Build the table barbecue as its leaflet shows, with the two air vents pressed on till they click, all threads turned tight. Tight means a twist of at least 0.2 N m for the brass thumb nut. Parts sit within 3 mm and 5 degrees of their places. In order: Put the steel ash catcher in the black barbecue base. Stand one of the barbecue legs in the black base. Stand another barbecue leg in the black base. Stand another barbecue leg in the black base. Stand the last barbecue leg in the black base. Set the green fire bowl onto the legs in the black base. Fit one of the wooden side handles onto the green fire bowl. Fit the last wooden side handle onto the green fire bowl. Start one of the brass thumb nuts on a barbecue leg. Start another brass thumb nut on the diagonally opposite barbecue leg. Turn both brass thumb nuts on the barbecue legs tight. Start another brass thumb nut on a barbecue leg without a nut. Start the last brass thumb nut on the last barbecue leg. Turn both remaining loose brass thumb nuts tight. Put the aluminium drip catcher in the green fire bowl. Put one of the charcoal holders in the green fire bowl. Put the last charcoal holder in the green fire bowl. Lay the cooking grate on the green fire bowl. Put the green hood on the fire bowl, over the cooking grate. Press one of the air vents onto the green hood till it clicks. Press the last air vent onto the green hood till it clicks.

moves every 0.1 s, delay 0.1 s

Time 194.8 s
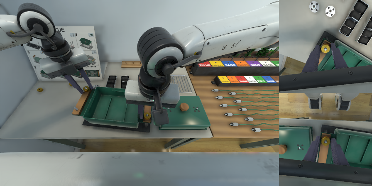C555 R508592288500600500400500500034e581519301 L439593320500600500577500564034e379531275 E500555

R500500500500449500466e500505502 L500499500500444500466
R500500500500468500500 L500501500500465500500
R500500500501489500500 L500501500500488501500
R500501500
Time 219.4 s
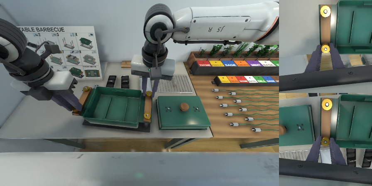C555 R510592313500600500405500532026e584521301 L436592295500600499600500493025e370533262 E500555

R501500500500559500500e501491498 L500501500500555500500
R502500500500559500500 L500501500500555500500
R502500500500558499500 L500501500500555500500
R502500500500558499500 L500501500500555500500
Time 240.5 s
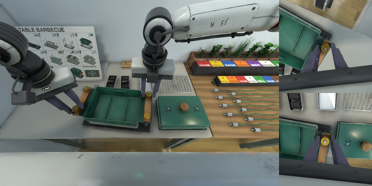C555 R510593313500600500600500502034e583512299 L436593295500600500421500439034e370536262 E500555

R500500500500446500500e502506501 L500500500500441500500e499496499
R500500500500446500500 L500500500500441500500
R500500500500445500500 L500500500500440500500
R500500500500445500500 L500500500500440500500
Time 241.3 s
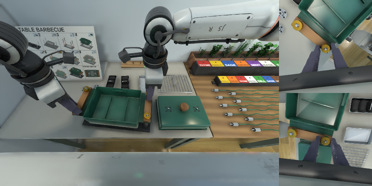C555 R510593313500600500491500600034e584518300 L436593295500600500577500436034e370535262 E500555

R500500500500445500500 L500500500500441500500
R500500500500445500500 L500500500500441500500
R500501500500446499500 L500500500500441500500
R500500500500446500500 L500500500500441500500
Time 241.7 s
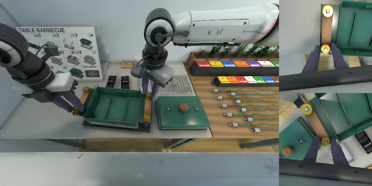C555 R510593312500600500421500561034e585522301 L436593295500600500598500520034e370535261 E500555

R500500500500446500500e501504500 L500500500500440500500e500496500
R500500500500446500500 L500500500500440500500
R500500500500449500466 L500499500500445500466
R500500500500468500500 L500500500500466500500
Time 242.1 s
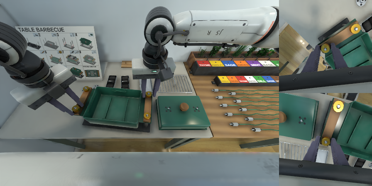C555 R510593313500600500401500484034e585523301 L436593295500600500546500589034e370533261 E500555

R500500500500489499500 L501500500500488500500
hold
hold
R501500500500500500500
hold
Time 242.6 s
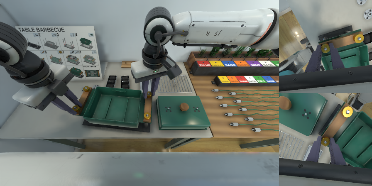C555 R510593313500600500406500466025e585524301 L436593295500600500527500596025e370534261 E500555

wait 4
L501500501
hold
hold
R501500500500522500500 L501500501500523500500
R501500500500543500500 L501500501500547500500
R501500500500551500500e499493499 L501500501500555500500
R501500500500552500500 L501500501500556500500e501497500
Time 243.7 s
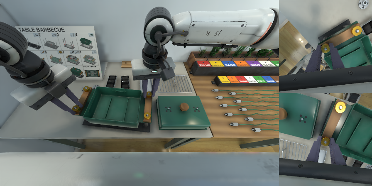C555 R510593313500600500400500496025e585524301 L436593295500600500557500582025e370534262 E500555

R501500500500553500500 L501500501500557500500
R501500500500553500500 L501500501500557500500
R501500500500552500500 L501500501500556500500
R501500500500552500500 L501500501500556500500
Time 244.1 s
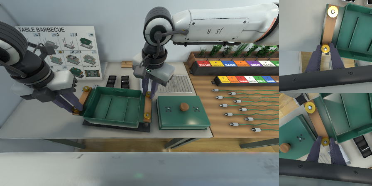C555 R510593313500600500426500567025e584521301 L436593295500600500599500512025e370534261 E500555

R502500500500552500500e500491498 L501500501500557500500
R502500500500552500500 L501500501500557500500
R502500500500553500500 L500500501500556500500
R502500500500553500500 L500500501500556500500e499499500
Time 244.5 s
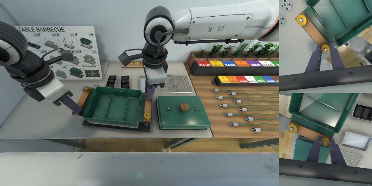C555 R510593313500600500494500600025e584518301 L437593295500600500575500434025e370535262 E500555

R502500500500552499500 L500500501500557500500
R502500499499552499500 L500500501500557500500
R502500499499552500500 L500500501500556500500
R502500499499552500500e498490498 L500500501500556500500e500499500
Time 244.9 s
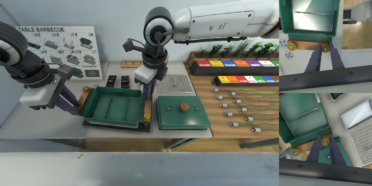C555 R510593313500600500566500575025e584516300 L437593295500600500500500400025e370535262 E500555

R501500499499553500500 L500500501500556500500
R501500499499551499500 L500500501500555500500
R501500499499544500500 L500500501500548500500
R501500499500537500500 L500500501500540500500
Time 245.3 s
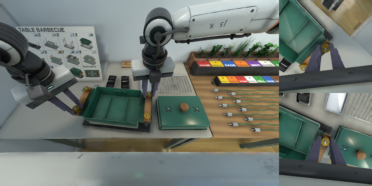C555 R510593313500600500600500508025e583513299 L436593295500600500426500432025e370536262 E500555

R501500499500533499500 L501500501500537500500
R501500499500531500500 L501500501500535500500
R501500500500520500500 L501500500500523500500
L501500500
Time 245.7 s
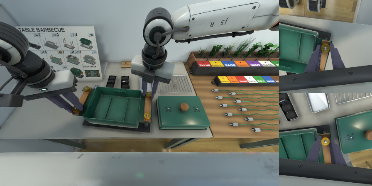C555 R510593313500600500591500459026e583511299 L436593295500600500402500480026e370536262 E500555

hold
hold
R501500500500513500500
R501500500500522500500
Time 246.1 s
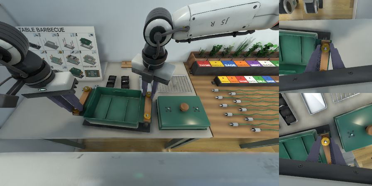C555 R510593313500600500589500454026e583511299 L436593295500600500401500487026e370537262 E500555

R501500500499516500500
hold
R501500499500501499500
hold
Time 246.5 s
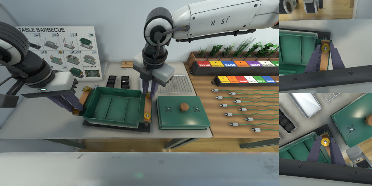C555 R510593313500600500576500436025e583510298 L436593295500600500401500487026e370537262 E500555

hold
R501500499500511500500e498495498
R501500499500521500500 Le498495499
R501500500500517500500
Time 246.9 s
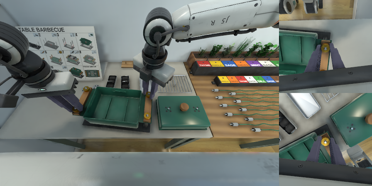C555 R510593313500600500572500431025e582509298 L436593295500600500401500487026e370536262 E500555

hold
hold
R501500499499502500513 L501500500500501500512
hold
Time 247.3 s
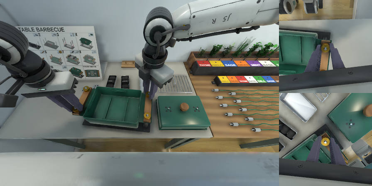C555 R510593313500600501563501422025e582508298 L436593295500600500401500487026e370535262 E500555

hold
R500500500
R499498501 L499498500500500500500
R499485501 L499486500500498500500
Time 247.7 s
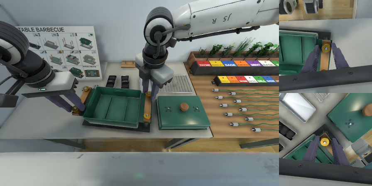C555 R510593313500600500562500421038e582508298 L437593295500600500401500488038e370535262 E500555

R500475505500496500500 L498474502500493500500
R500486525501483500500 L496475506500480500500
R500506545500469500540 L493481510500467500500
R500524554500463499540 L491486512500460500500
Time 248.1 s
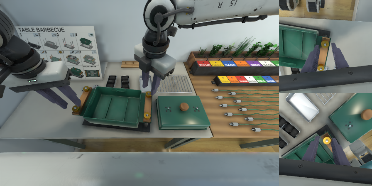C555 R510586318500600501570501428038e582507298 L436584297500600500404500474038e370533263 E500555

R500533554500463500540 L490488512500458500500
R500538551501464500540 L490489512500457500500
R500540548501466500530 L490490512500457500500
R500537538501473500500 L490491512500458500500
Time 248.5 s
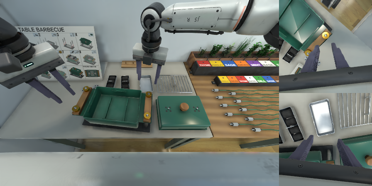C555 R510599340500600499597499475082e574520303 L431579302500600500437500422038e370531262 E500555

R500530527502482501500 L490492512500457500500e500494499
R499517514502491501500 L491492512500457500500e501492500
L491493512500457501500
L490495512500458501500
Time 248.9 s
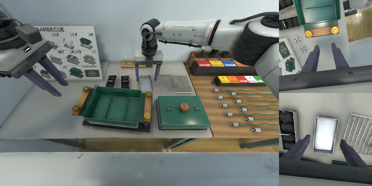C555 R510611352500600499600500504094e567530305 L427575307500600500498500400038e370529262 E500555

R500499501501500500500 L490496512501459500500
R500500500 L492500510501465500500
L494503507500474500500
L497503504500486500500
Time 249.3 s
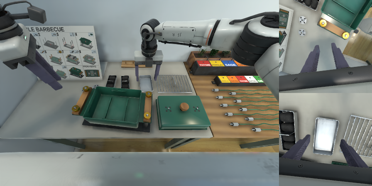C555 R510611352500600500600500505094e567529305 L423573312500600500554500416038e371528263 E500555

hold
hold
hold
hold
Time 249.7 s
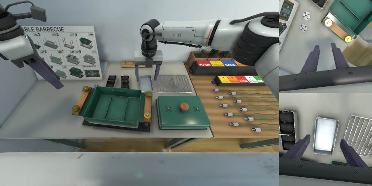C555 R510611352500600500600500505094e567529305 L422574313500600500564500424038e371528263 E500555

R500512499
R499522499500499500500
R499523499
R500518500500500500477
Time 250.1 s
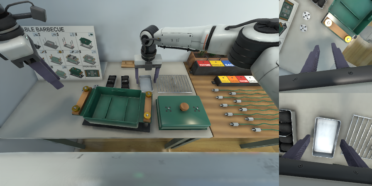C555 R510617352500600500600500506094e567532306 L422574313500600500564500423038e371528263 E500555

R500511500
R500505500
hold
hold
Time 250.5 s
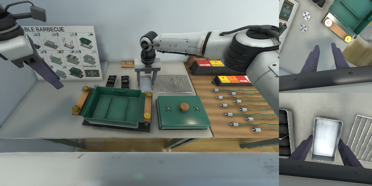C555 R510621352500600500600500505075e566535306 L422574313500600500564500423038e371528263 E500555

hold
R500483499
R499464498
R495450494e502468498
R490445487500501500500e500466497
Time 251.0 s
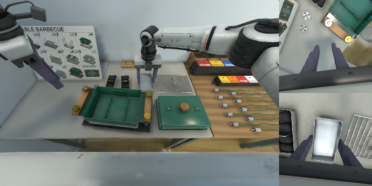C555 R510614352500600501600500505075e568531305 L422574313500600500564500423038e371528263 E500555

R482446478500502500500
R477452469499503500500
R471463461499504499500
R466474456499504499500 L500500500
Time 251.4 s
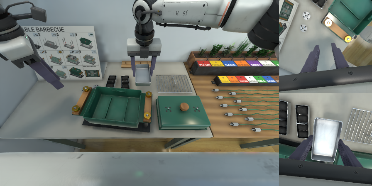C555 R503591342500600501600500502075e567517304 L422574313500600500564500423038e371528263 E500555

R463485453499504500500
R462493451499505501500
R462501451500505501500
R464508453500505500500
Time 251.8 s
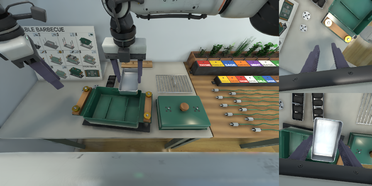C555 R487583322500600500600500495075e559510302 L422574313500600500564500423038e371528263 E500555

R470513462499504500500
R479515473
R489510486499501501500
hold
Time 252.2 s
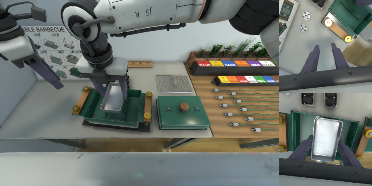C555 R474588305501600500599499490075e548510301 L422574313500600500564500423038e371528263 E500555

R500500500
hold
R500502500
R500512500
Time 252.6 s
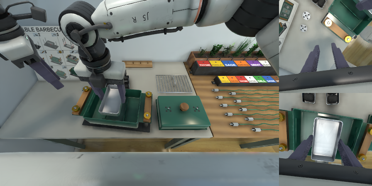C555 R473589304500600500599500489075e548510301 L422574313500600500564500423038e371528263 E500555

R500524500
R500530500501500499500
R500530500
R500524500
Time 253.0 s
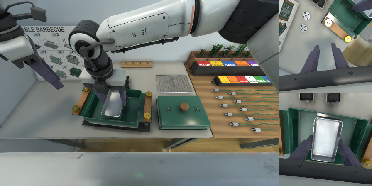C555 R473598304501600500599499489075e546514302 L422574313500600500564500423038e371528263 E500555

R500517500
R500513500
R500511500
R500507500
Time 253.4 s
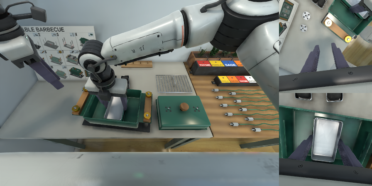C555 R473606304501600501599499489075e545518303 L422574313500600500564500423038e371528263 E500555

hold
hold
R500502500500500500510
R500502500500500500509
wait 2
